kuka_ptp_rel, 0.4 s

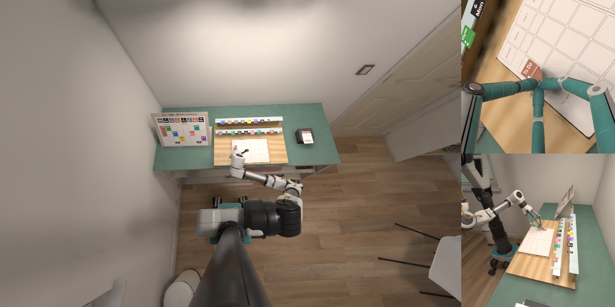R joints 24 31 -71 117 -1 -84 -107, 506 -54 67, 56 1 -83, -83 0 -56, 0, tips 0 -7 199, 5 3 199, -5 3 199. Torso joints 494. Base. Camera 33 -8 1194, 38 -1 -93, -2 -100 0

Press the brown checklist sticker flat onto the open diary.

GRIP(0.5)
SET_middle({middle_x 0.9, middle_y -0.9, middle_z -0.7})
